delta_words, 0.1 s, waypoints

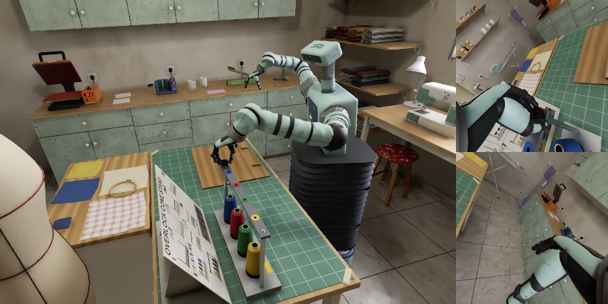R 142 465 1710, 0 100 1, -89 0 45, 81, tips 13 -10 103, 18 89 104, 3 90 105. L -33 488 823, 1 100 -1, 97 -1 -24, 26, tips 18 -21 105, 20 -59 105, 5 -60 105. Base. Camera 1607, -2 48 88, 100 4 0

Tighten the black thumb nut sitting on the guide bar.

R left 1 down 1 away 1 ccw 1 L left 1 away 1 ccw 37 tipleft 1 open 6t498503500i500499500m500497500 B500501500
